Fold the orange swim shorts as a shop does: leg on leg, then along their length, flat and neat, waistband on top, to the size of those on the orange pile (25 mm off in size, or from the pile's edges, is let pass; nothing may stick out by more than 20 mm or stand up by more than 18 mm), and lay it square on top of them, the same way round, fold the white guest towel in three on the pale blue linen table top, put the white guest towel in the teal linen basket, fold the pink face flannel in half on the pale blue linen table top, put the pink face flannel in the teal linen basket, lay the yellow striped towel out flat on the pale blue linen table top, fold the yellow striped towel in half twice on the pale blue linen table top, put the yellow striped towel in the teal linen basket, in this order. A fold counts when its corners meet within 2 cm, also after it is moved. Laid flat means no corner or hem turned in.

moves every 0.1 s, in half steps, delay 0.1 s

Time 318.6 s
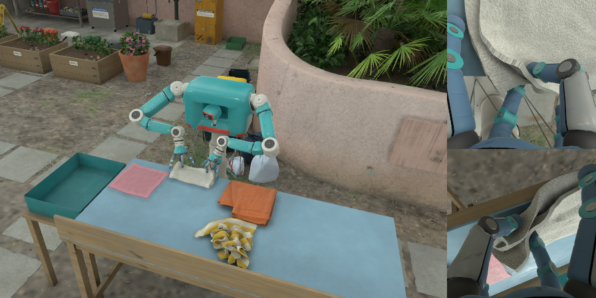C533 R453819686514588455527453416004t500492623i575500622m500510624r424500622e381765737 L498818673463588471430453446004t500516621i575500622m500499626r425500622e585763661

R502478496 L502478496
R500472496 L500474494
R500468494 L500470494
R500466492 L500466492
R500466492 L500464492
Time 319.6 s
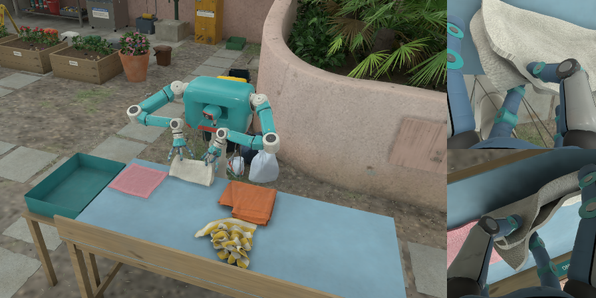C533 R452802682514588455527453416004t500492623i575500622m500510624r424500622e379756732 L497802669463588471430453446004t500516621i575500622m500499626r425500622e584752656

R498468486 L498468486
R497470484 L497470484
R497470484 L497470482
R497470482 L497470482
R497470480e490468500 L495470482
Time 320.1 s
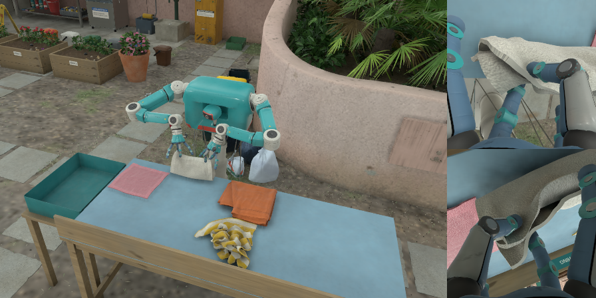C533 R450794678514588455527453416004t500492623i575500622m500510624r424500622e378750730 L496793665463588471430453446004t500516621i575500622m500499626r425500622e584746654

R497472480 L495470480
R497472480 L495470478500500502500
R495472478 L495472478
R495476480 L497476480
R497480484 L497480484
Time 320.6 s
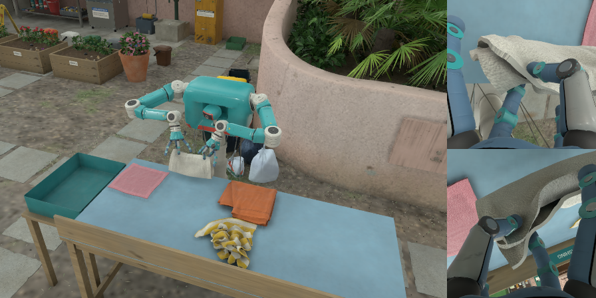C533 R449785673514588455527453416004t500492623i575500622m500510624r424500622e378743727 L494785659463588471430453446004t500516621i575500622m500499626r425500622e584740653

R500486488 L498486488
R502490492 L500492492
R502496496
L502500498
R502502500
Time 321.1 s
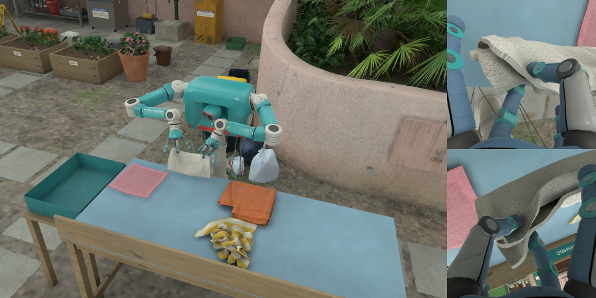C533 R448781670514588455527453416004t500492623i575500622m500510624r424500622e379741726 L493781656463588471430453446004t500516621i575500622m500499626r425500622e584737653

hold
hold
hold
hold
hold
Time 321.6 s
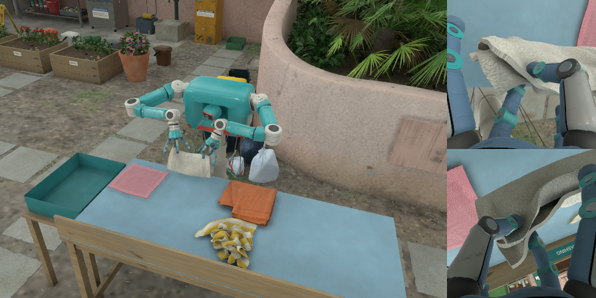C533 R448781669514588455527453416004t500492623i575500622m500510624r424500622e379741726 L493781656463588471431453446004t500516621i575500622m500499626r425500622e584737653

hold
hold
hold
B500500496
B500500490
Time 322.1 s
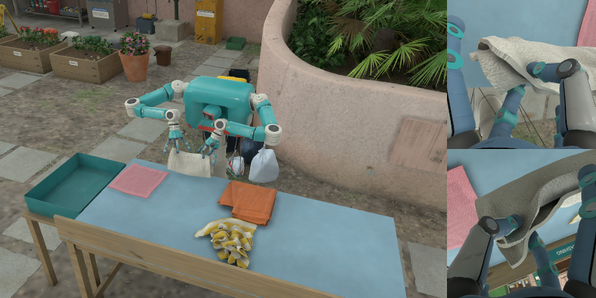C533 R448781669514588455527453416004t500492623i575500622m500510624r424500622e379741726 L493781656463588471430453446004t500516621i575500622m500499626r425500622e584737653

B500500482
B499499474
L502502502 B499499467
R502502502 B500497461
B500496455
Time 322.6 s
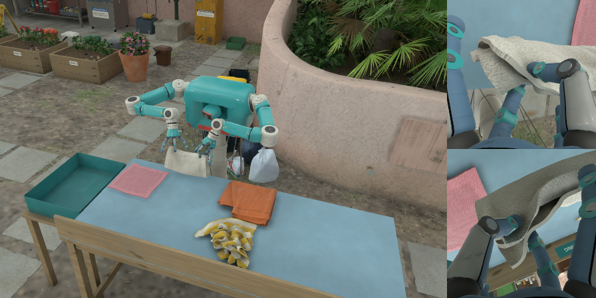C533 R443781674511588454521453414004t500492623i575500622m500510624r424500622e378741734 L487781658461588474427453451004t500516621i575500622m500499626r425500622e578737648

R502502498 L502502498 B501494449
B501492444
B501489441
R504500504 B500487437
L508496510 B500485430
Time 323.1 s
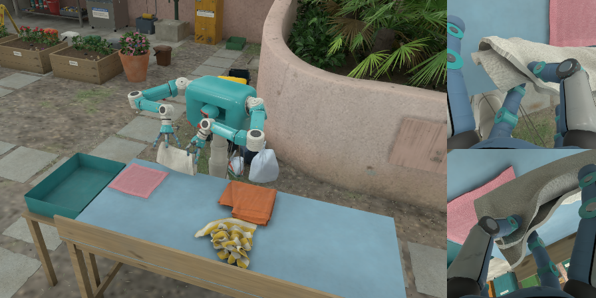C533 R429782686503589454505454412004t500492623i575500622m500510624r424500622e377741758 L469782661457588482419453465004t500517621i575500622m500499626r425500622e558737636

L509492522498502500500 B500484421
L515482544t500492497m500522487 B502482412
Lt500493497m500520488 B502477401
R504502508 Lt500492497m500521487 B502477395
L494510494t500493497m500519489 B499479392
